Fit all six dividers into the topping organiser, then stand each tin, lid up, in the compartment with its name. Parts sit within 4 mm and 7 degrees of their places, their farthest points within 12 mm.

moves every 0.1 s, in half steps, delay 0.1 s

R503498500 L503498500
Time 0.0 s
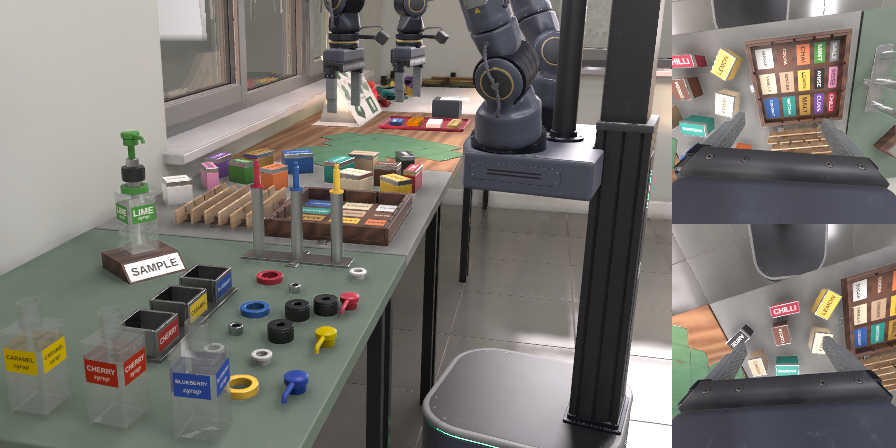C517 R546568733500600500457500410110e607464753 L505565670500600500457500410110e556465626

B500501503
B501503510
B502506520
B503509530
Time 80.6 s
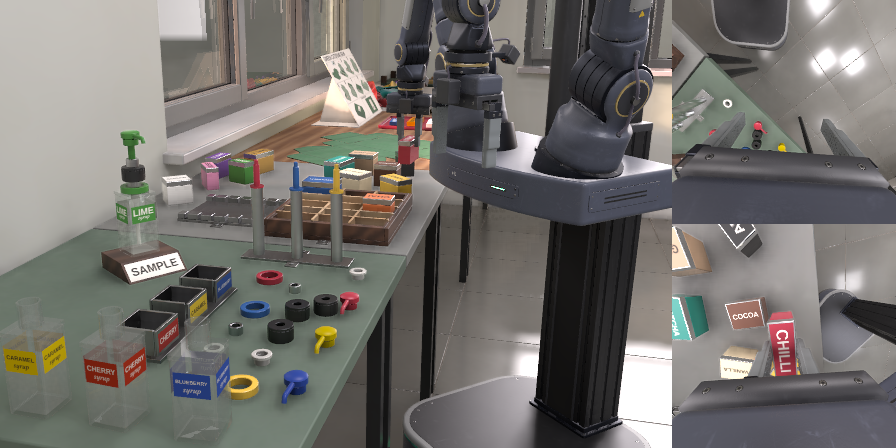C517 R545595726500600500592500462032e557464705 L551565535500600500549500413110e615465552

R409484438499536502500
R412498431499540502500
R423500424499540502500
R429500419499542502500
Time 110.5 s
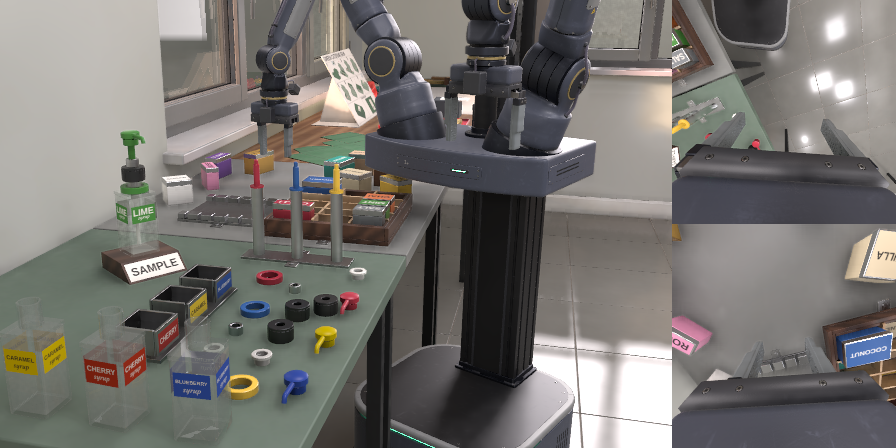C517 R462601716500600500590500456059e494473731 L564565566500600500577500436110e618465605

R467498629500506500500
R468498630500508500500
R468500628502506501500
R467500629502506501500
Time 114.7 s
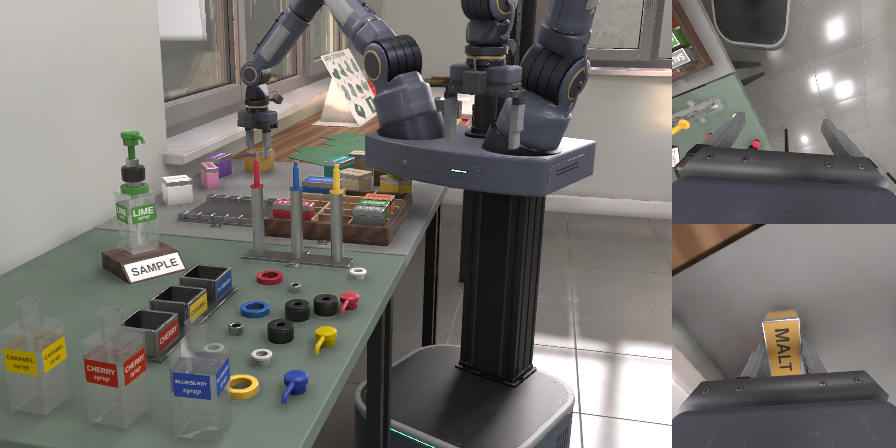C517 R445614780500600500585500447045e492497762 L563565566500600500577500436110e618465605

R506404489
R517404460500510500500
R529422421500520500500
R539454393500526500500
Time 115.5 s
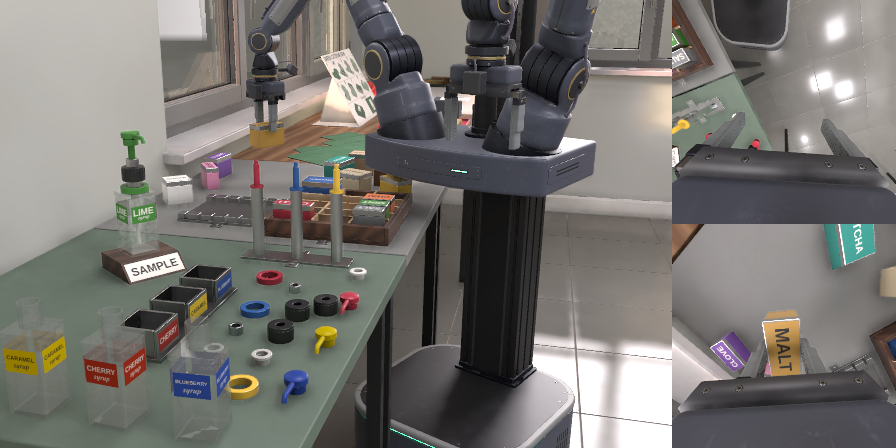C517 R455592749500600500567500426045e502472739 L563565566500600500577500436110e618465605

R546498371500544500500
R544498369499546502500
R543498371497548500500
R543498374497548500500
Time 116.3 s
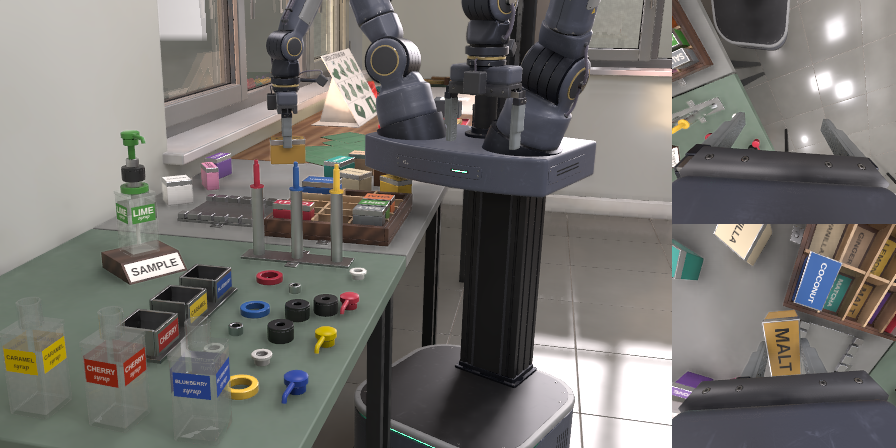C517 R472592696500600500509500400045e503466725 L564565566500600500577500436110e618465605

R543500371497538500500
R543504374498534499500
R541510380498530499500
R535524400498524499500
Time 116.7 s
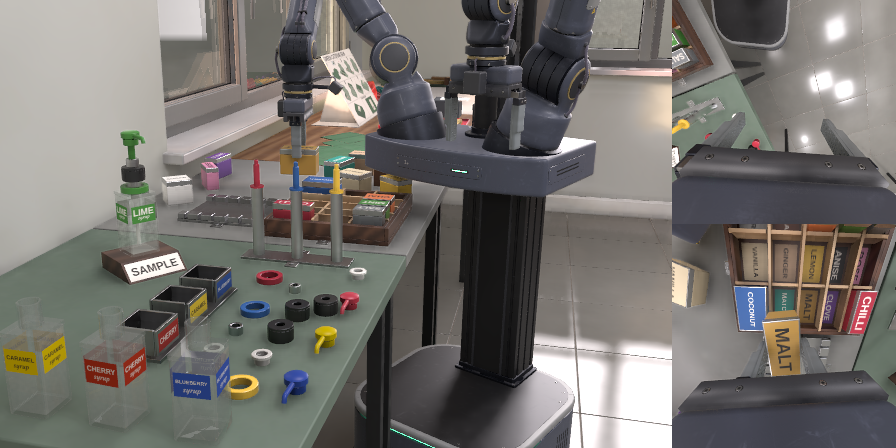C517 R481592670500600500484500401045e491471720 L564565566500600500577500436110e618465605

R524536427499516502500e431546433
R514542460e446542449
R507540488e463532466
R503526500e482518484
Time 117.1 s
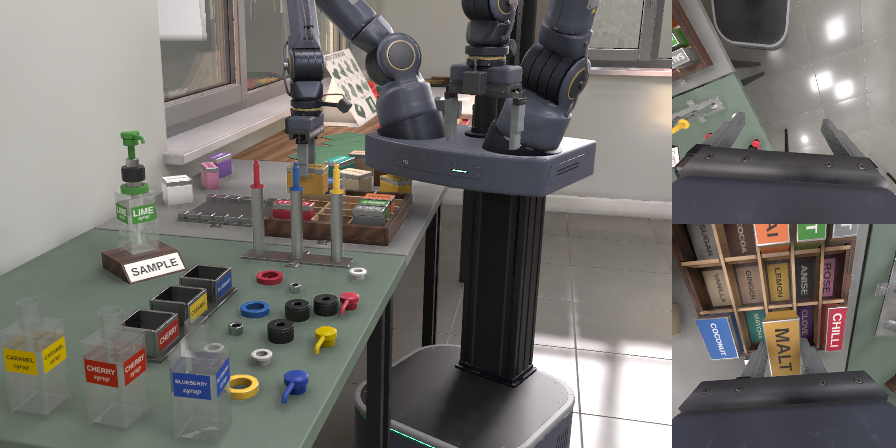C517 R485600656499600500475500403045e476480706 L564565566500600500577500436110e618465605

R502510501e493508492
Re498502499
hold
hold
hold
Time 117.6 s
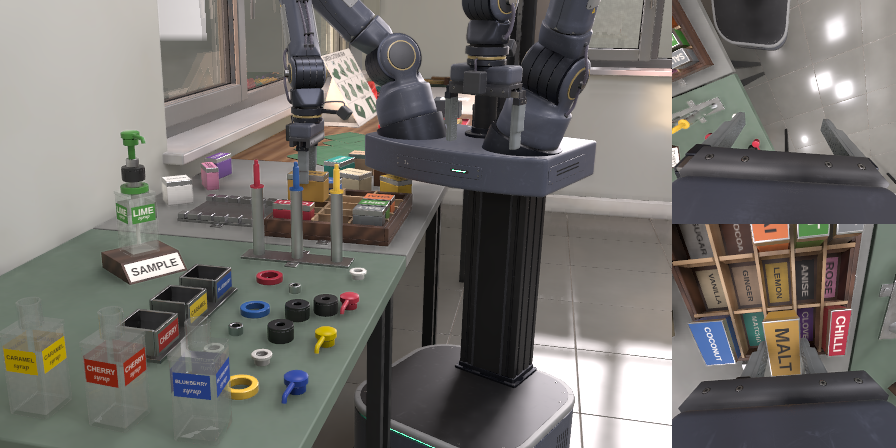C517 R485603656499600500475500403045e474483704 L564565566500600500577500436110e618465605

hold
R500498503
hold
R500498503
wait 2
R499500504
R498504506501500498500
R499518507
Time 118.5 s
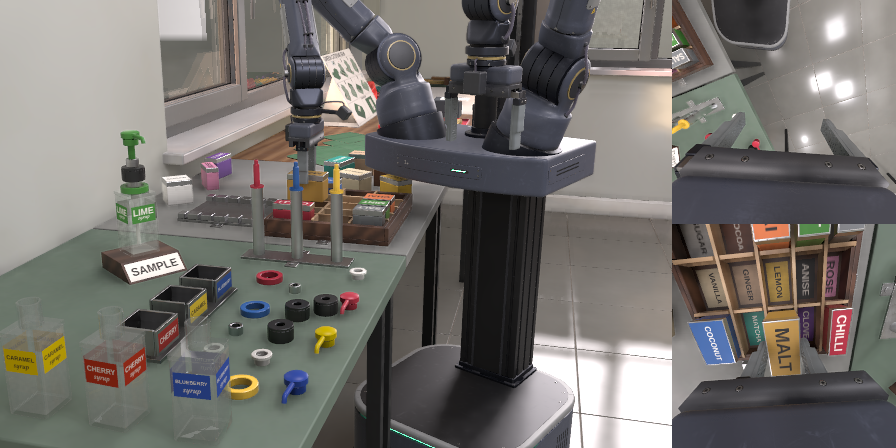C517 R485603657499600500475500403045e474483704 L564565566500600500577500436110e618465605

R500532503
R502538501
R500536500
R502530501
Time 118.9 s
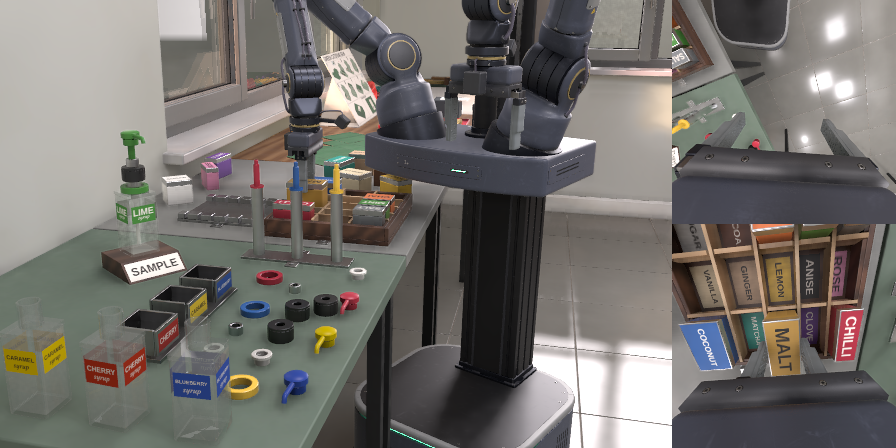C517 R485609658500600500475500403045e470487701 L564565566500600500577500436110e618465605

R502522501500500500512
R502512501
hold
hold
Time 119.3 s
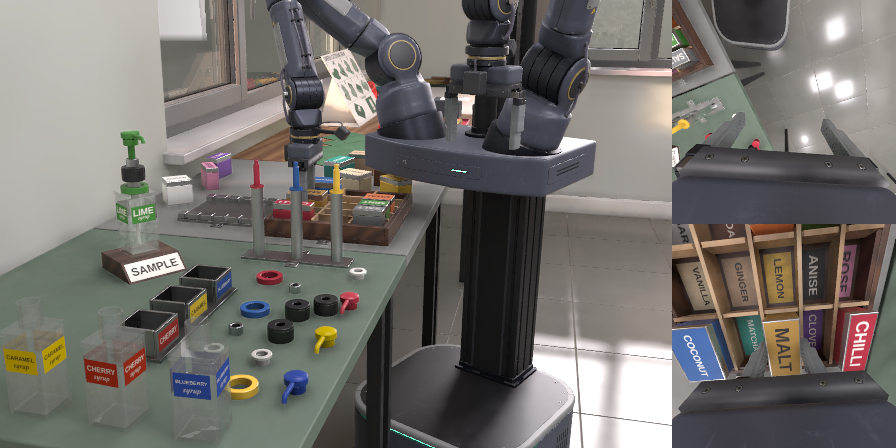C517 R484614658500600500475501403045e468490698 L564565566500600500577500436110e618465605

hold
hold
hold
hold
R502476501
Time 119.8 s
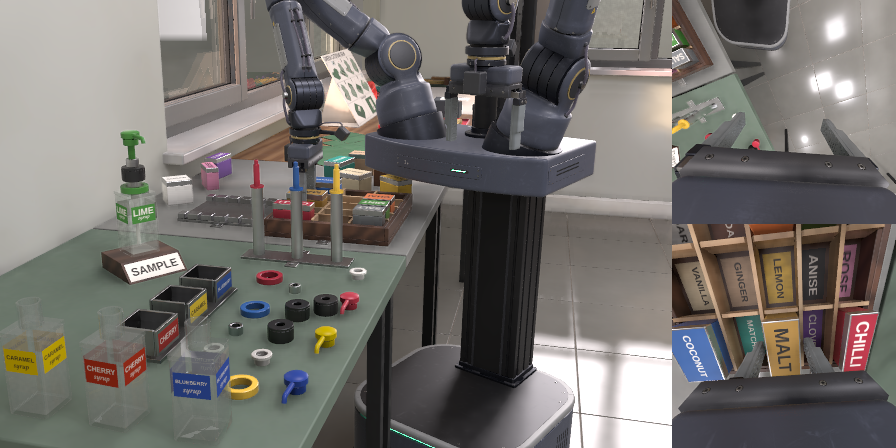C517 R484614658500600500475501403057e467490697 L564565566500600500577500436110e618465605

R499452504499500502540
R487438526499500502540
R472442552500502500540
R451458581500502500540
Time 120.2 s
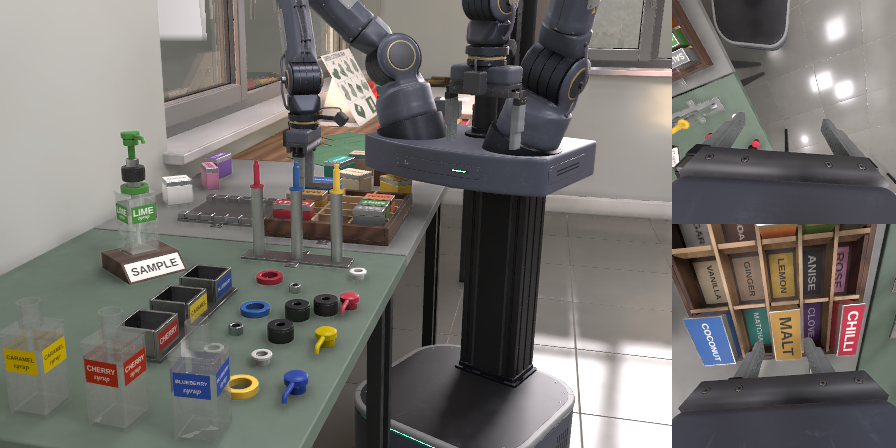C517 R483605661500600500475500403065e473484703 L564565566500600500577500436110e618465605

R438476601500502500500e549470587
R432492612500502500500e541482578
R432498615500504500500
R432500615
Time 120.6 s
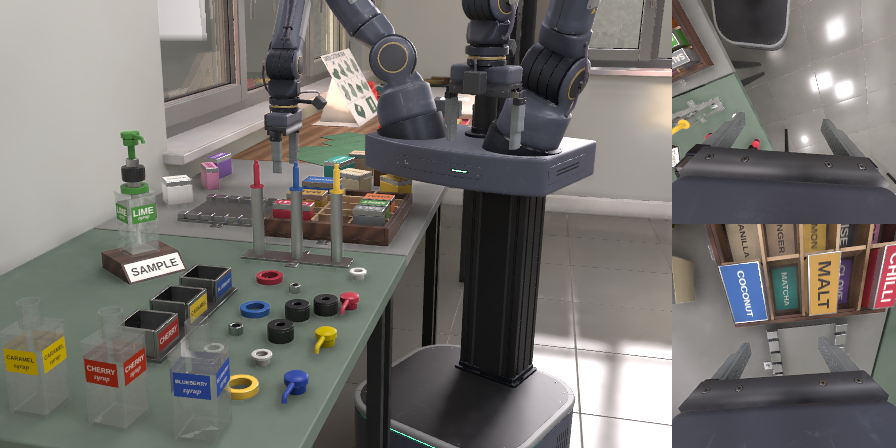C517 R470601681500600500473500404098e483477721 L564565566500600500577500436110e618465605

R432498615502502501500
R434498613502502501500
R432498615500504500500e512512546
R431500616500504500500e506520548
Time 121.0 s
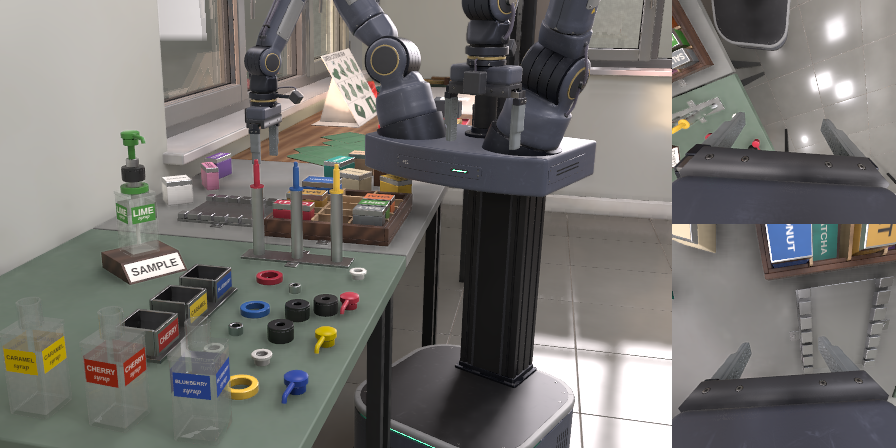C517 R456601705500600500470500405098e489476730 L564565566500600500577500436110e618465605

R431498616502504501500e501524547
R433498610502502501500
R434498613502502501500
R432500615500504500500
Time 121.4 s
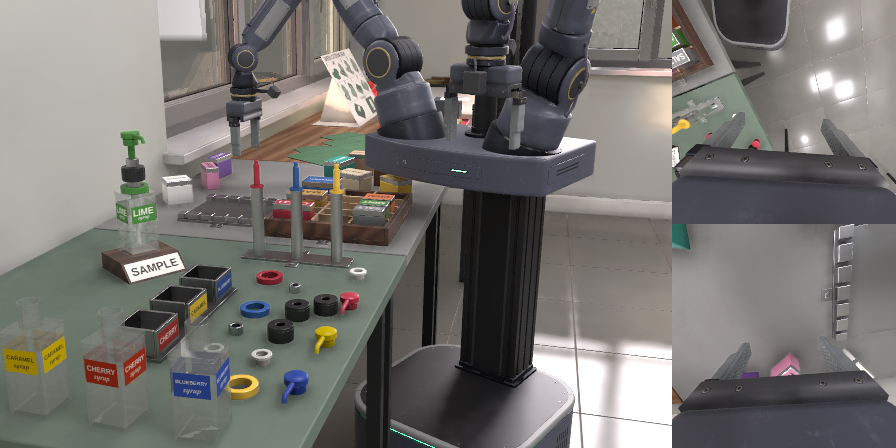C517 R441601728500600500467500405098e489480740 L563565566500600500577500436110e618465605

R434498613
R434500613502504501500e484550546
R438500604
R445504592
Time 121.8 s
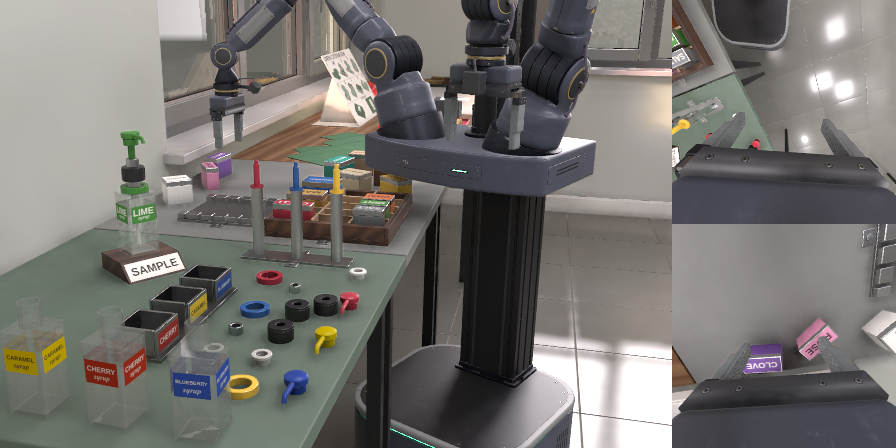C517 R427601752500600500465500406098e487489749 L563565566500600500577500436110e618465605

R454508578
R468516556500502500500
R482522532
R493516512502500501500
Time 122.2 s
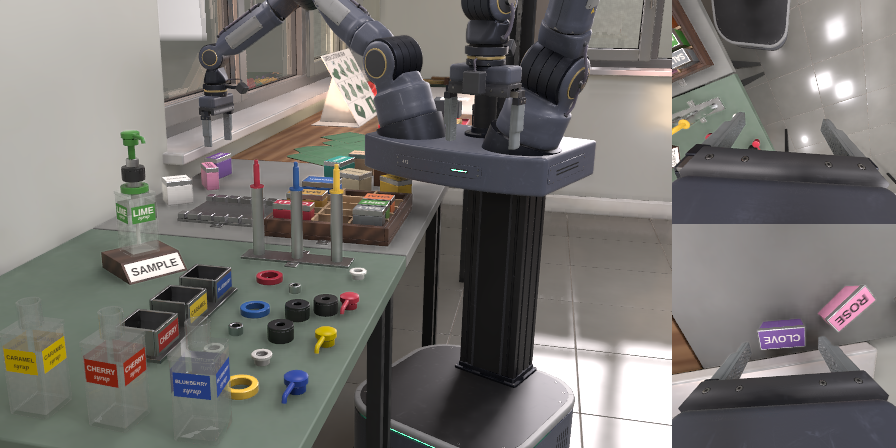C517 R418604766501600499464499407098e482500755 L563565566500600500577500436110e618465605

R498506503
hold
hold
hold
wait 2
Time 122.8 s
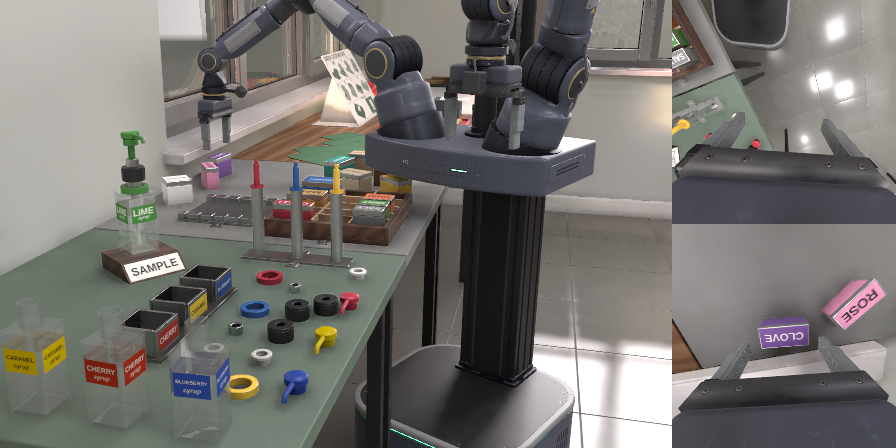C517 R417606767500600500464500407098e481502756 L563565566500600500577500436110e618465605

R506496499
hold
hold
hold
R503524500
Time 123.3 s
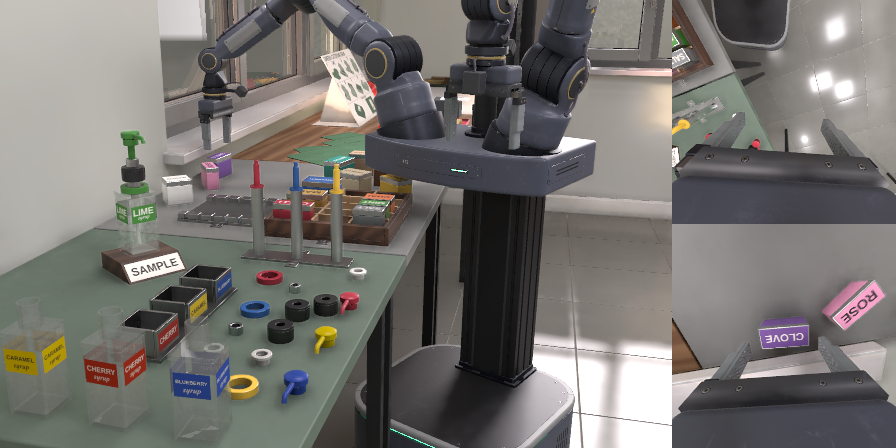C517 R418605767500600500464500407098e481502756 L563565566500600500577500436110e618465605

R504548498
R504556498
R503542500e491530511
R502524501
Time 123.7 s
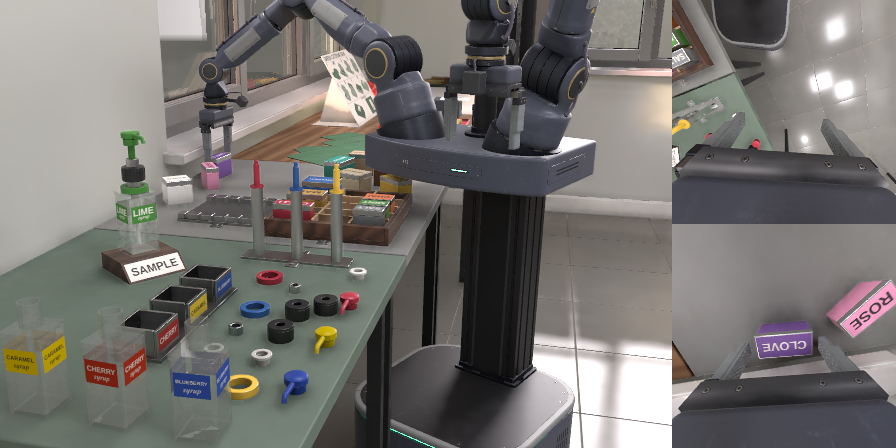C517 R418613767500600500464500407098e479506757 L563565566500600500577500436110e618465605

hold
hold
R503496500500500500480
R503498500
hold
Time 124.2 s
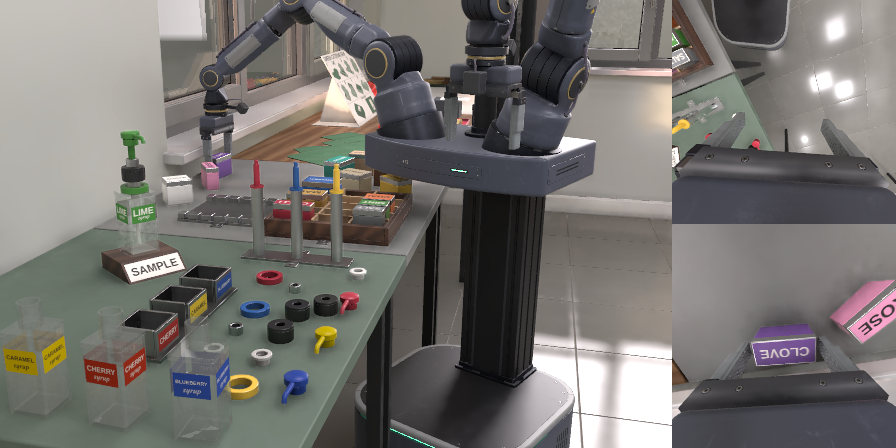C517 R418617767500600500464500407098e479509758 L563565566500600500577500436110e618465605

hold
hold
hold
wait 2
R503472500
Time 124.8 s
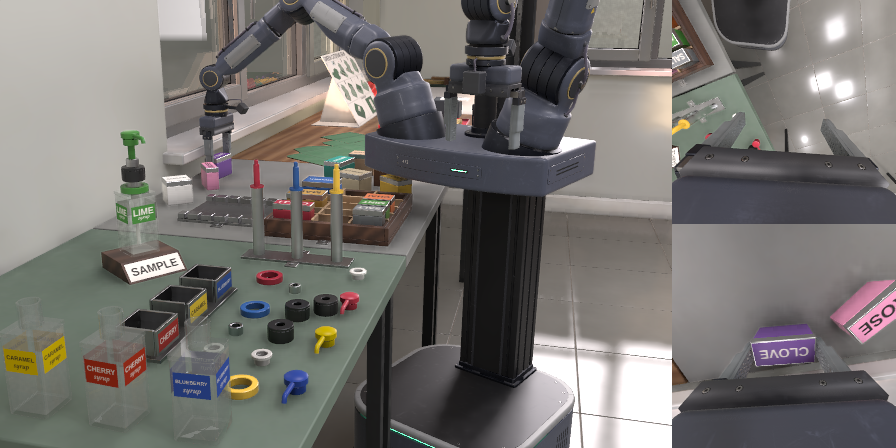C517 R418617767500600500464500407083e479509758 L563565566500600500577500436110e618465605

R503444500
R502412497
R509400489500496500500
R526404454500486500500
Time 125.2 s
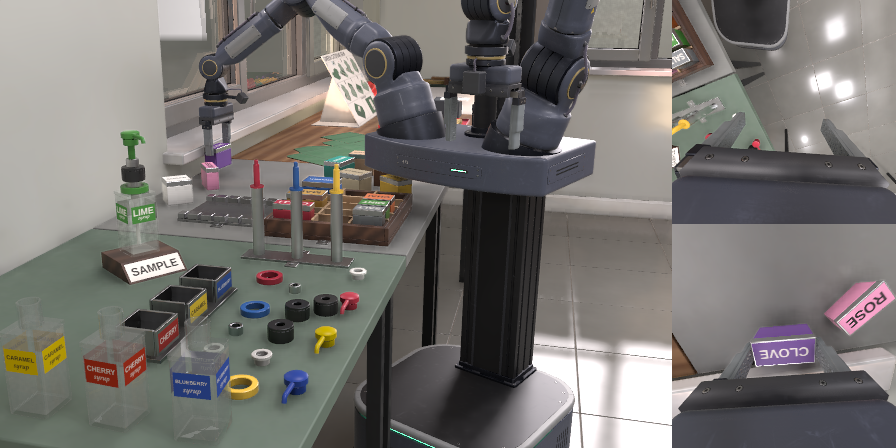C517 R418607766500600500464500407083e481503756 L563565566500600500577500436110e618465605

R546424416500474500500e544420466
R560458389500464500500
R566482381498458499500
R567496377498452499500
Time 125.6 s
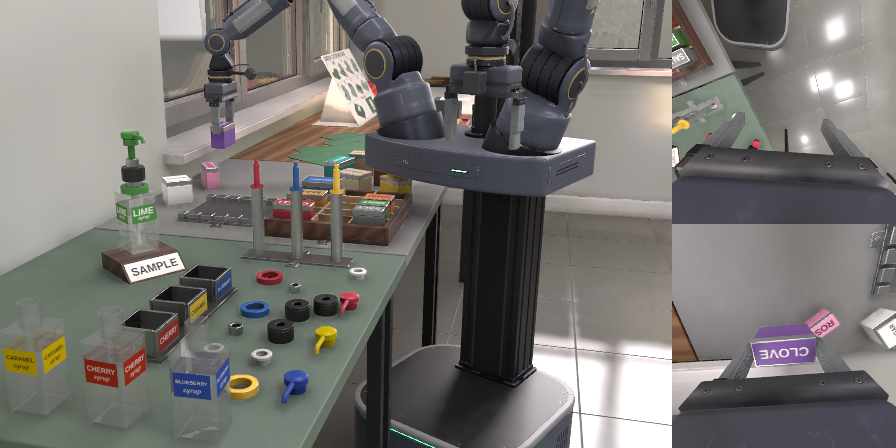C517 R426592752500600500480500402083e489487749 L564565566500600500577500436110e618465605

R569498374498448499500
R569496374500444500500e516468467
R569496374500442500500
R568498375498440499500
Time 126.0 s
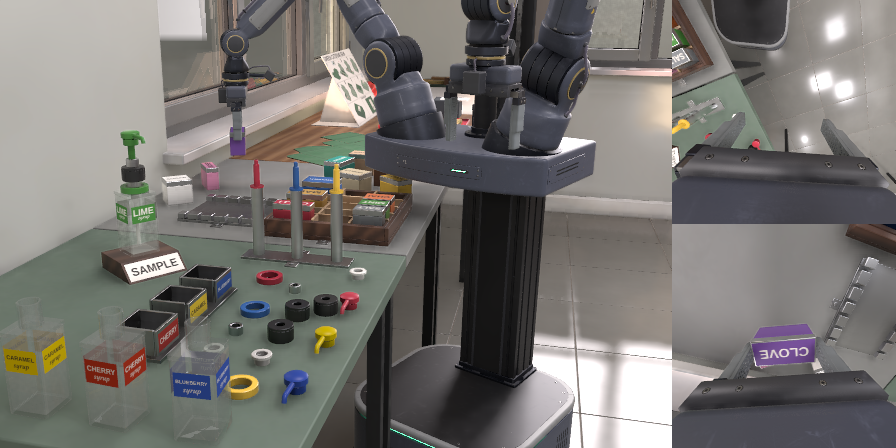C517 R439592726500600500516500401083e493478741 L563565566500600500577500436110e618465605

R568498378498442499500
R569498374498440499500
R567498377500442500500e476504479
R567498377498442499500e465514480
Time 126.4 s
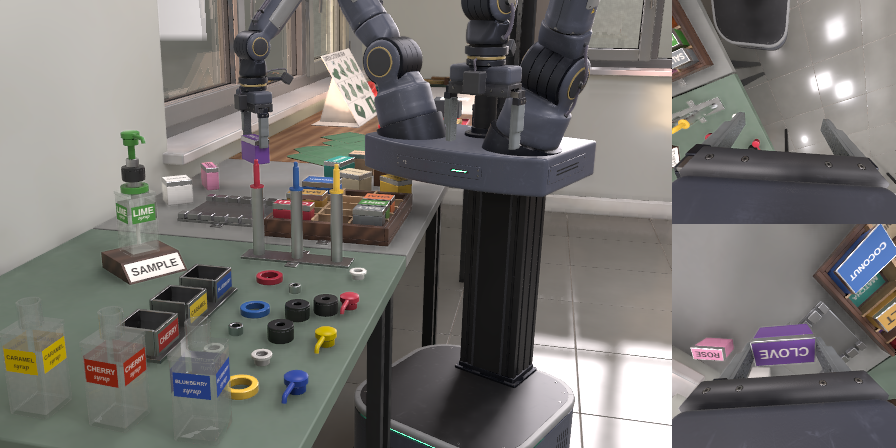C517 R453592700501600500556500417083e493475734 L563565566500600500577500436110e618465605

R567498377498444499500e453522473
R568498375498446499500e441528461
R568498375500452500500e434536448
R567500377500458500500e429542431
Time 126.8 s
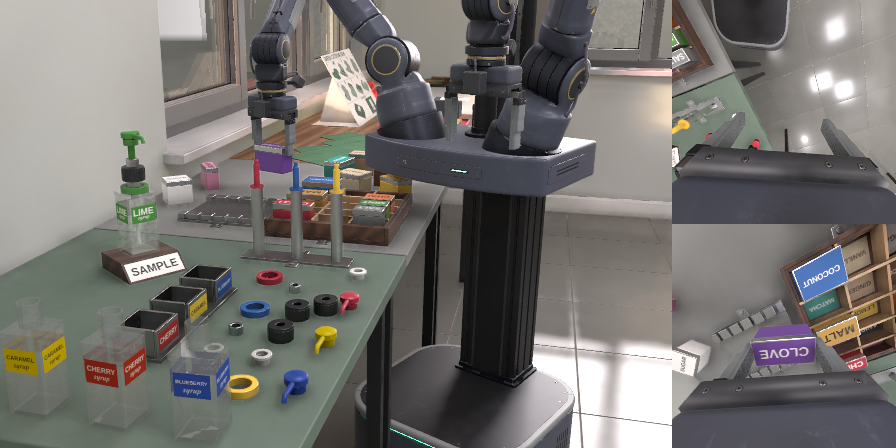C517 R467592675501600501584500446083e483479728 L564565566500600500577500436110e618465605

R563506384498464499500e432546418
R555520401498470499500e437550415
R542536424497480500500e448552421
R525544459499490502500
